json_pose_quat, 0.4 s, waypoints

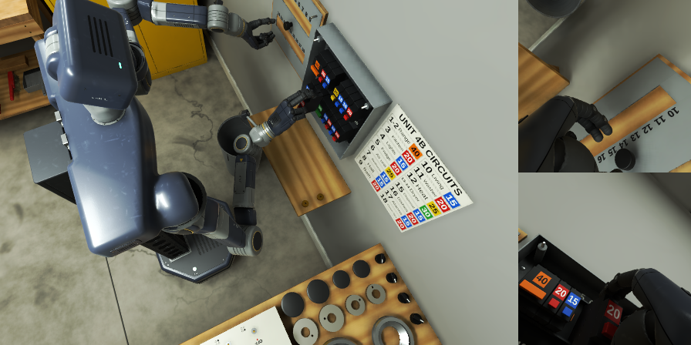R 546 -22 1236, 99 -2 -11, 11 1 99, 68, tips 15 5 124, 24 87 125, 6 87 125, -10 43 56, -22 42 51. L 611 348 1201, 100 -3 -1, 1 0 100, 42, tips 15 -18 125, 23 -75 125, 6 -75 125, -10 -40 66, -21 -39 60. Base. Camera 141 -443 1989, 20 34 -92, 90 -44 3
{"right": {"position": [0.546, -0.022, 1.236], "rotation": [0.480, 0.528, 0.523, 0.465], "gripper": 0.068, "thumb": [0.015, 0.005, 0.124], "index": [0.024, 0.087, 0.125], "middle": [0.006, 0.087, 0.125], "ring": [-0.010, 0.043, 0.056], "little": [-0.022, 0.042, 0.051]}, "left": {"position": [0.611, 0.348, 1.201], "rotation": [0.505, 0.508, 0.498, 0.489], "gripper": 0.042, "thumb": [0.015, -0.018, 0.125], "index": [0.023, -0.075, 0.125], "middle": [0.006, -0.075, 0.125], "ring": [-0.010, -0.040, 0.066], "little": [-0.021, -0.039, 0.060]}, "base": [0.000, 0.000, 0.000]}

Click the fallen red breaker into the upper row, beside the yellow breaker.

{"right": {"position": [0.573, -0.017, 1.261], "rotation": [0.507, 0.508, 0.493, 0.492], "gripper": 0.053, "thumb": [0.023, 0.073, 0.096], "index": [0.021, 0.052, 0.118], "middle": [0.005, 0.056, 0.115], "ring": [-0.010, 0.044, 0.056], "little": [-0.021, 0.042, 0.051]}, "left": {"position": [0.611, 0.348, 1.202], "thumb": [0.014, -0.018, 0.124], "ring": [-0.011, -0.040, 0.066]}}
